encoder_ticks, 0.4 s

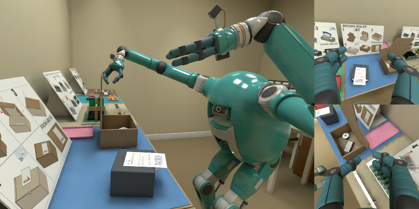R joints 123 82 -76 66 -51 74 -133, 664 -305 243, 36 57 -74, 83 -56 -2, 26, tips 0 -22 145, 12 21 146, -12 21 147. L joints 72 78 10 118 -107 77 -58, 577 281 360, 87 -34 -36, -33 -94 10, 97, tips 0 59 146, 12 -55 147, -12 -55 147. Torso joints 352. Base. Camera 775 679 325, -37 -91 -20, -93 36 7
3443,2985,1185,2802,1468,2888,532,26,0,-22,145,12,21,146,-12,21,147,2867,2931,2165,3385,830,2929,1389,97,0,59,146,12,-55,147,-12,-55,147,352,0,0,2048

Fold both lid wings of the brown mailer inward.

3410,2858,1195,2683,1479,2880,434,26,0,-22,145,12,21,146,-12,21,147,2965,2861,2042,3260,888,2916,1200,70,0,48,146,12,-37,147,-12,-37,147,352,0,0,2048
